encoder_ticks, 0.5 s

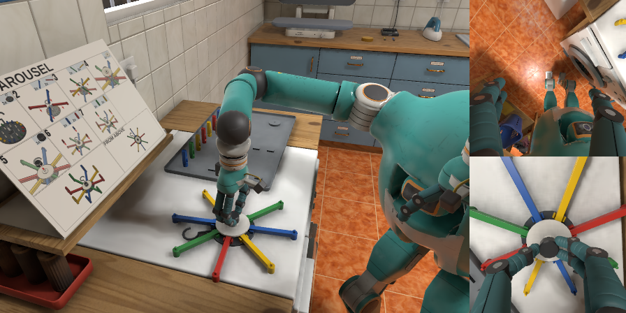R joints 105 75 -68 105 -83 92 -150, 509 -237 49, 0 0 -100, 90 43 0, 22, tips 0 -20 145, 12 19 146, -12 20 146. L joints 117 64 -43 124 -59 112 6, 346 136 206, 0 0 -100, 0 -100 0, 126, tips 0 75 145, 12 -74 147, -12 -74 147. Torso joints 382. Base. Camera 807 272 589, -43 -73 -54, -86 51 -1
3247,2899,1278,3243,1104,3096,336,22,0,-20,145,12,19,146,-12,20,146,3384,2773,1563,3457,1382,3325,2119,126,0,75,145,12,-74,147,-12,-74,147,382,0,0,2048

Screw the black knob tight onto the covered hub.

3252,2895,1256,3240,1102,3084,1061,7,0,-10,141,12,10,143,-12,12,143,3377,2773,1560,3460,1377,3322,2117,126,0,75,145,12,-74,147,-12,-74,147,385,0,0,2048
